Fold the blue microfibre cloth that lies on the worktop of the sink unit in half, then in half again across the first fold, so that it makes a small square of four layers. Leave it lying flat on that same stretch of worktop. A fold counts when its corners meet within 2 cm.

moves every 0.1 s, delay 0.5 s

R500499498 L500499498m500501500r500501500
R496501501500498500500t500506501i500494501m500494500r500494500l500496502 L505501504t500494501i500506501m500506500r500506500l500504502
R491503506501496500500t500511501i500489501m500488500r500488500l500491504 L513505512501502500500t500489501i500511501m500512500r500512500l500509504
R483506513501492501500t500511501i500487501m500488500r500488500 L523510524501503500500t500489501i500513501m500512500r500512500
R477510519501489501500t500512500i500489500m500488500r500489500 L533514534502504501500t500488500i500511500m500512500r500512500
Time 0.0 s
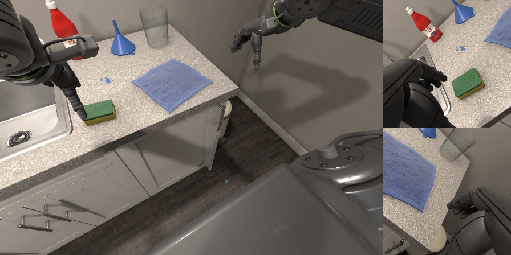C554 R536569359500600500450500587081t513490603i518589604m503590605r489590602l476588586e609535296 L443562312500600500550500413081t513510603i518411604m503411605r489410602l476412586e403498238

R472513523501487501500t500512500i500489500m500488500r500488500l501493503e472571545 L540517541502505501500t500488500i500511500m500512500r500512500l501507503e535507546
R470515525501486501500t500512500i500489500m500488500r500488500l501489502e468563542 L544518545502505501500t500488500i500511500m500512500r500512500l501511502e539509548
R468516524502485501500t500502500i500499500m500499500r500494500l500491502e468543534 L546518546502505500500t500498500i500501500m500501500r500506500l500509502e542513547
R467517522502485501500t501513498i500495499m500497499r500495500l500491500e471526528 L546519545503505500500t500487498i500505499m500503499r500505500l500509500
R468519522502485501500t500501500i500497500m500497500l500500499e474518523 L545522544503506500500t500499500i500503500m500503500l499500500
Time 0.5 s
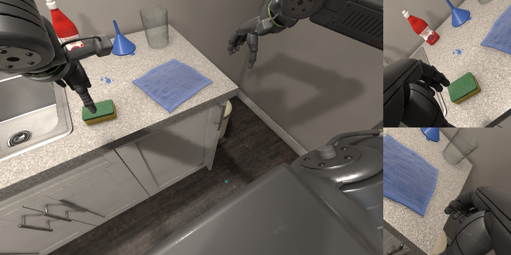C554 R532571363500600500444499583062t513502605i518575606m503577605r490577602l476579590e607544303 L448564318500600500548500412062t513498605i518425606m503424605r490423602l476421590e407499246

R470522521502485502500t500504500i500495500r500497500l500497500e476515520 L545525544503506501500t500496500i500505500l500503500e534538546
R473525520502485502500t499500500i500499500m500500501 L542530542503506501500t500497500m500501500e525552546
R476529518502485502500t501517497i500492499m500497499 L539536539503506501500t501480496i500510498m500504499e519564545
R481531514502487501500t500501500i500499500m500498500 L531540532t499500500i500501500m500501500e514567537
R486530509502490501500t501507499i500495499m500496499 L523543523502504500500t500504500i500499500e510564529
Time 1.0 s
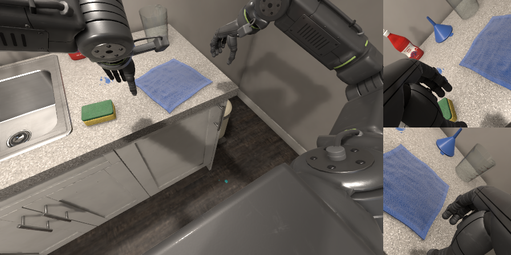C554 R520577372498600501429498571038t513516604i518565605m503567605r490565602l477567592e595562316 L466571336499600502542503409037t513484604i518435605m503433605r490435602l477433592e423504263

R492527505502493501500t499492501i500503500m500499500 L515540514t500510502e505557520
R496522501 L508535507t500505501e502548514
R498516499 L503526502i500499500e499535508
hold
hold
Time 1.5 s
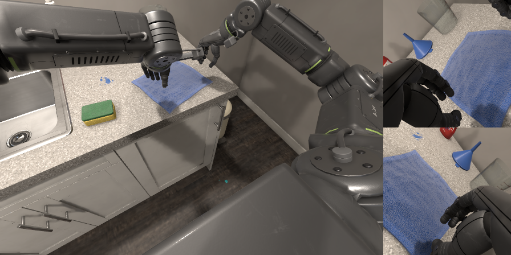C554 R511589379496600502417495556028t513521604i518561605m503563605r490564602l477566592e588568321 L480585351497600504535505406029t512479604i518439605m503437605r490436602l477434592e432526279

hold
R500499499
hold
hold
hold
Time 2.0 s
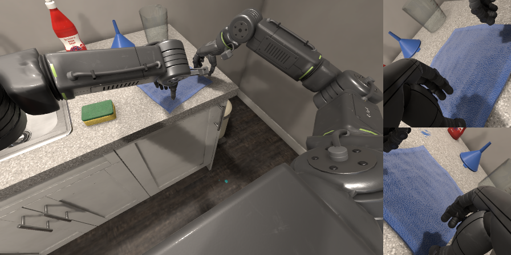C554 R510595380495600503415494553034t512516604i518563605m503563605r490564602l477566592e587570320 L483595353498600505534506406035t513485605i518437605m503437605r490436602l477434592e432539282

R499498498 L499499498
hold
L499499497
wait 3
R501510501 L500510500e502514503
R503521503 L500522502e502525504
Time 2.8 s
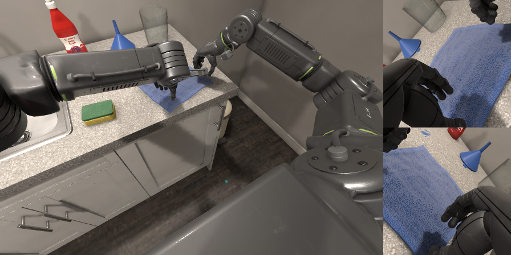C554 R510595380495600503415494553034t512516604i518563605m503563605r490564602l477566592e587570320 L482595353498600505534506406035t513485605i518437605m503437605r490436602l477434592e431539282

R503531504 L500531502e499537503
R503533504 L500534502e500539503
R502529502e499508498 L499529500e500535501
R501523500e499508498 L499523499e501527500
R500514499
L500506498
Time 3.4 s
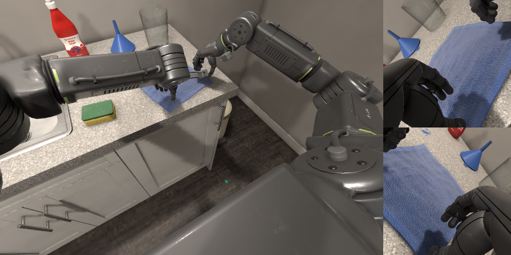C554 R511599381495600503415494553034t512516604i518563605m503563605r490564602l477566592e588572320 L482599353498600505534506406035t513485605i518437605m503437605r490436602l477434592e431544283

hold
Rt501499501
Rm500501501 Lt500502500
Rt502498501i500501501 Lt501503500
Rt501504500i500496500m500496500r500495500l500496500 L499503500t500496500i500505500m500505500r500505500l500504500
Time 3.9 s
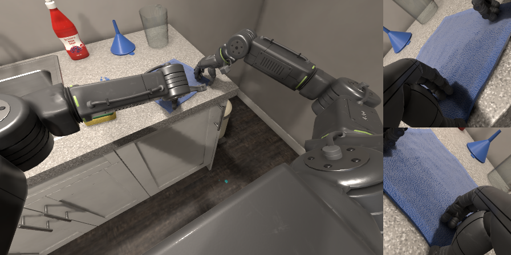C554 R511608382495600503415494553034t512516604i518563605m503563605r490564602l477566592e588574319 L482608354498600505534506406034t512484604i518437605m503436605r490436602l477434592e431554284

Rm500495500 L499502500501500500500t500497500
Rt501505500i500495500m500495500r500495500 Lm500505500r500505500
Ri500496500m500495500r500495500l500496500 Lt501496500i500505500m500505500r500505500l500504500
Rt501505500i500496500m500495500r500495500l500496500 Li500505500m500505500r500505500l500504500
Rt501505500i500495500m500495500r500495500l500495500 Li500505500m500505500r500505500l500504500
Rt501505500i500495500m500495500r500494500l500495500 Lt501497500i500505500m500505500r500505500l500505500
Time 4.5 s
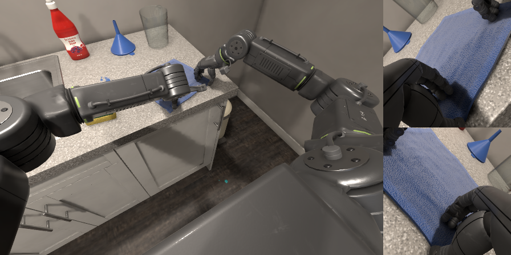C554 R511608383495600504415494553032t512517604i518562605m503561605r490562602l477564592e587574320 L482608354498600505534506406031t512483604i518439605m503438605r490438602l477436592e431554284

Rt501506500i500495500m500495500r500494500l500494500 Lt501496500i500505500m500505500r500505500l500505500
Rt501506500i500495500m500494500r500494500l500494500 Li500506500m500505500r500505500l500506500
Rt500506500i500495500m500494500r500494500l500494500 Lt500496501i500506500m500506500r500505500l500506500
Rt500507500i500495500m500494500r500494500l500494500 Lt500496501i500507500m500506500r500505500l500506500
Rt500507500i500494500m500494500r500494500l501494500 Lt500495500i500507499m500506499r500505500l500506500
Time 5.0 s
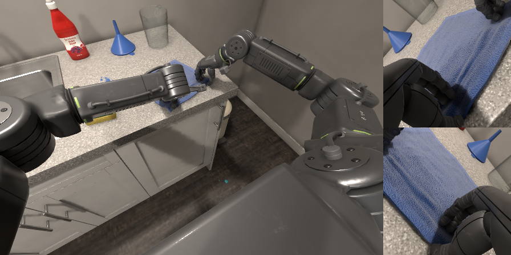C554 R511608383495600503415494553023t512519605i518555605m504555605r490554602l477557592e587574320 L482608354498600506534506406022t512480604i518445605m504445605r490446602l477442592e431554284

Rt501508500i500494500m500494500r500494500l501494500 Lt500493500i500508499m500506500r500506500l500506500
Rt501508499i500494499m500494499r500494499l501494500 Lt500493499i500508498m500506499r500506500l501506500
Rt500508499i500494498l500494499 Lt500493499i499508498m500506499r500506500l501506500
Rt500507499i500494498m500499499 Lt500492499m500507499l501505499
Rt500505499i500497499m500499499r500499500 Lt501490497m500503498
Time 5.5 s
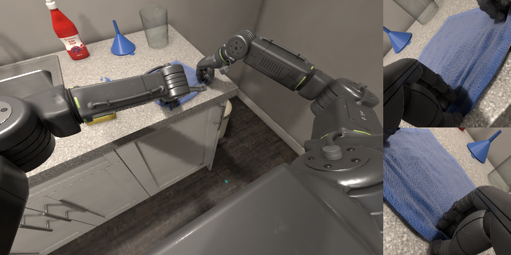C554 R511608383495600504415494553010t512525605i518548606m504547606r489545603l476548592e587574320 L482608354498600506534506406011t512476605i518452606m504452606r490453602l476451592e431554284

Rt502519493i499491497m500494497 Lt503475490i498513494m501507496
Rt504532484i498484492m500490495 Lt506462480i497520490m501512493
Rt506541475i497478488m501487493 Lt506461477i497522488m501514493
R502499499 L500499498i497516490
R504491497 L502491497i497515490
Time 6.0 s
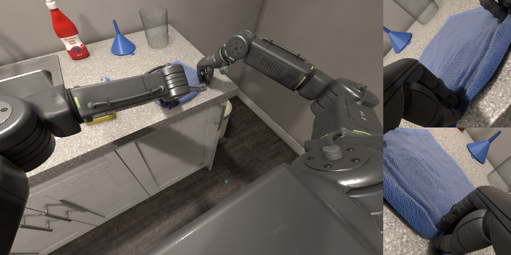C554 R511608383494600504415493553003t512529606i518544606m504544606r489538602l477540591e587574320 L483608354498600506534506406002t512472605i518458606m503457607r489461603l477459592e431554284

R508481493i498477488 L506482493i498516490m502517491
R515473486 L514474486t507471481
R522469479 L521470478e508479502
R526471474 L526472474e512473502
R527475475m503488494 L526476475t507475483i498515491e514468501
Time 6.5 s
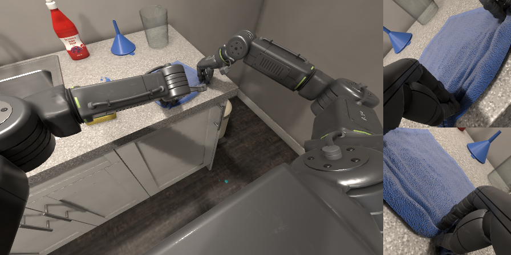C554 R511608383494600504415493553000t512531605i518544606m501543605r489538602l477540591e588574320 L483608354498600506534506406000t511461602i517465603m503455608r489461603l477460591e431554284

R524481478 L523482478e516471501
R518486482 L518486482t506479486i499511493m502511492r500496500l500496500e514475500
R511491488 L511491488t504490496i499504498m502507495
Lt505487493i499506496m501508494
Lt505481489i499509494m501511493r500499500
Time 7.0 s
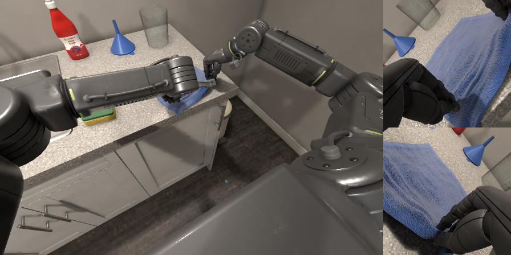C554 R518599376495600504415493553000t512531605i518544606m501543605r489538602l477540591e597564313 L489599348498600506534507406000t511456600i517466602m502457607r489461603l477460591e433545284

Lt504488495i501505496m501509495
Lt502496499i501501499m501507497
Lt500505502i502496502m499504498
Lt500508503i504495503m501504498
hold
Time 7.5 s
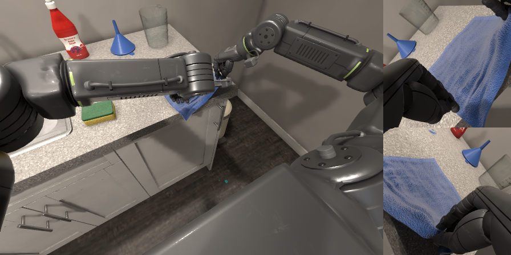C554 R524594371495600504415494553000t513531605i518544606m504543606r489538602l477540591e602557309 L495594343498600506534507406000t510455600i517466602m502456606r489458603l477457591e436539284

hold
Lt498506502
Li502498502
R500499498
Lt498506501
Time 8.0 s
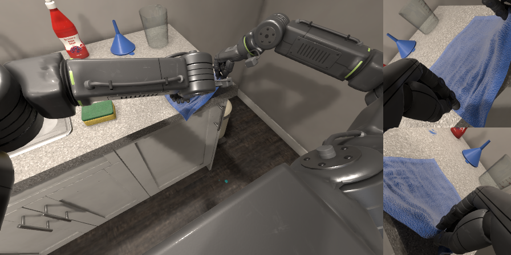C554 R524594371495600503415494553000t513531605i518544606m504543606r489538602l477540591e602557309 L495594343498600506534506406000t511456601i519462603m502456606r489458602l477456591e436539284

hold
hold
L496501508499501500500t497505502i502497501m501502499
L492502518499502500500t497513504i503491503m500494501r499492501l498492502
L489504528498503499500t496529504i503475505m500478502r499477502l497478503
L486505533498503499500t497538503i501463502m499471500r499469500l499469500
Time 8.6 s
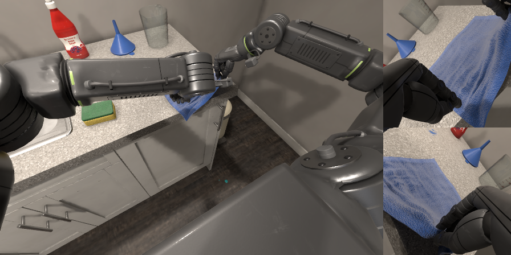C554 R524594371495600503415494553000t513531605i518544606m504543606r489538602l477540591e602557309 L495594343498600506534506406000t511457600i520462604m503457606r489458602l477456591e436539284

L486505535498503499500t499531500i499470500m501473499r501476499l501478499
L486506536498503499500t501518499i497482498m501484498l501488497e509520503
L486509534498503499500t502508500i498491498m501492499r501493499l502493498e512522504
L486514532498503499500t502503500i498494497e514525504
L488520526t502501500e514525503
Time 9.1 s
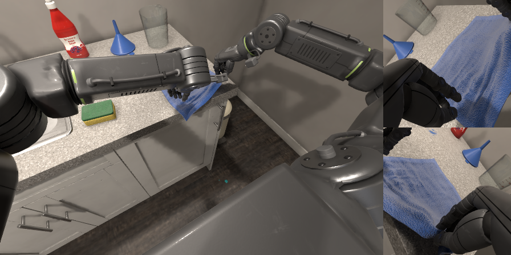C554 R524594371495600503415494553000t513531605i518544606m504543606r489538602l477540591e602557309 L492595350499600504532504405027t508480605i524441609m502440608r488439604l474437594e437541284

Re499503501 L491525520i499497498e514528502
L494526512i499499499
L498522505
L499515501
R499500498 L498507499t501500501i499500500
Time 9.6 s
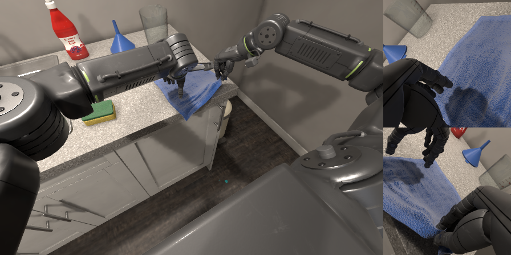C554 R524594371495600503415494553000t513531605i518544606m504543606r489538602l477540591e602557309 L487600363500600500528500404062t510498604i520425607m503423606r489423602l477422591e441549285

R494501498500503500500 L492502500500501500500
R488502497500505500500 L485500500500502500500
R479505497500508500500 L475500502500503500500i499500499
R473509496500510500500 L468500503500503500500t501495500i499501500m500501500r500504500l500504501
R468513496500512500500 L463500504500503500500t501487500i499505500m500503499e477510495
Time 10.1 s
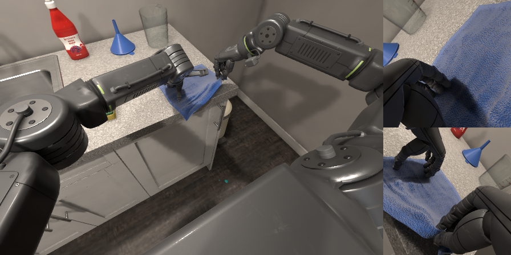C554 R524594371495600504415494553000t513531605i518544606m504543606r489538602l477540591e602557309 L486608367500600500527500404062t511498604i519424606m503423606r489423602l477422591e443556285

R467516496500513500500 L461499504500504500500t501479499i500509501m500506499r500504500l500504501
R467518495500513500500 L461500503500504500500t501486499i500508500r500504500l500503500
R468518495500513500500 L460499504500504500500i500506500m500507500r500507500l500506500
R468515495501513500500 L462500504500504500500t500498499i500506499m500508500r500510500l500510500
R470512496501512500500 L464499504t499500500m500507500r500510500l500509500
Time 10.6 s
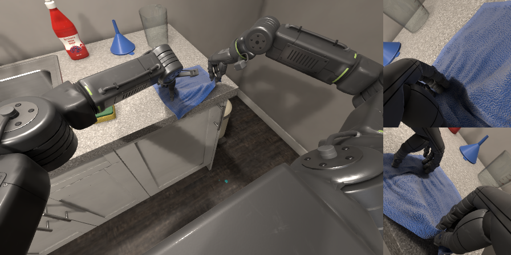C554 R517597370495600504421494561000t513531605i518544606m504543606r489538602l477540591e598563312 L477608368500600500524500403057t513494605i517425606m503424605r490426602l477425591e436556285

R474508496501510500500 L470499503500503500500t499501500m500505500r500508500l500507500
R480504497500508500500 L477498501m500503500r500505500l500505500
L485491500i500501500r500504500
R494500498 L493482497t500501500
L500473488501500500500m500501500l500502500e488482497
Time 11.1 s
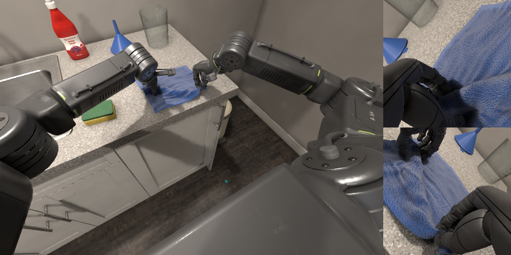C554 R504604369496600504433494574000t512531605i518544606m504543606r489538602l477540591e589574318 L462608370500600500519500402032t514480604i518436605m503435605r490436603l477435592e427559282

L506470477502499500500t500508500i500495500m500494500r500490500l500492500e480477493
L511478463503498501500t500513500i500489500m500488500r500486500l500484500
L514488453503496501500t500515500i500487500m500486500r500486500l500484499
L515497450503496501500r500488499e475491487
L514500452503496500500l500496499e480487489
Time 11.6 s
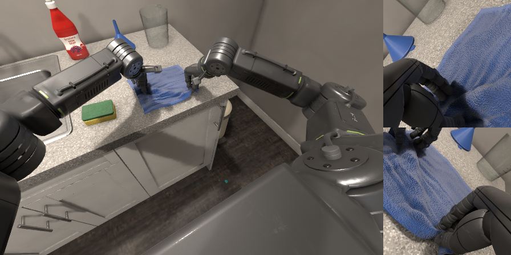C554 R500605368496600504439494579000t512531605i518544606m504543606r489538602l477540591e584578320 L456604370500600500517500401031t513482604i517437605m503438605r490443602l477440592e423557280

L512501460502496500500e487484492
L509502468501497500500e491485494
L506501479e495488496
L503500488500499500500
hold
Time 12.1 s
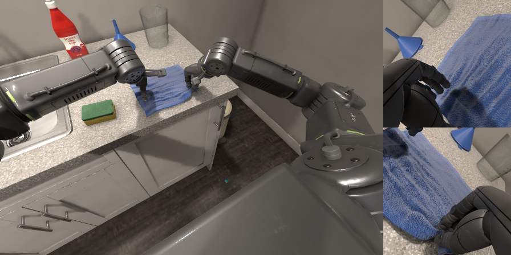C554 R499605369496600504439494579000t512531605i518544606m504543606r489538602l477540591e584578320 L462599355499600505521505402060t513497604i518424605m503424605r489425602l477426592e413551276

hold
hold
hold
L501502500t500492500i500506500m500506500r500506500l500505501
L503505502500499500500t500487500i500512500m500512500r500512500l500511501
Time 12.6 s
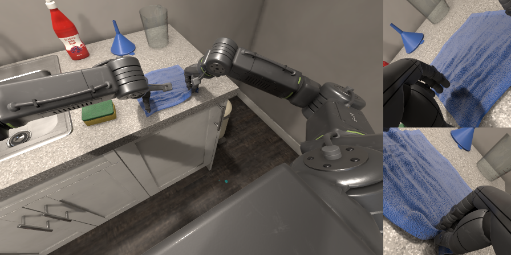C554 R499605369496600504439494579000t512531605i518544606m504543606r489538602l477540591e584578320 L464599347499600506524506403061t513498604i518424605m503424605r489423602l477423591e410546274

L505509503500498500500i500512500m500512500r500512500l500511500
L506513504500497500500t500490500i500505500m500502500r500506500l500504499
L505516503500497500500t499500500i500501500m500501500l500496499
L504517502501497500500t500498500i500502500m500501500r500502500l500501500
L502515500t501485497i500510499m500507499l500502500
L501513499t500499500i500502500m500501500l500502500
L500511499t500495499i500503499m500502500l500501500
